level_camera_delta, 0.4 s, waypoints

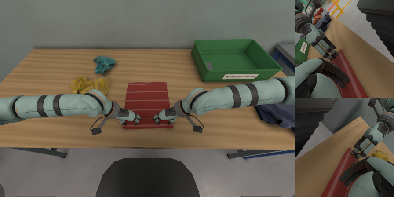R 72 484 186, 0 100 0, -100 0 7, 33, tips 13 17 104, 18 63 105, 4 62 105. L -78 485 183, 0 100 0, -99 0 -11, 34, tips 12 -16 104, 17 -62 105, 4 -62 105. Base. Head 0 48. Camera 534, 0 84 55, 100 0 0

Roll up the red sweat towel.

R503521501500500499501t500500500i500500500m500501500 L501522500500501501501t500500500i500500500m500500500 B500500500 E500500
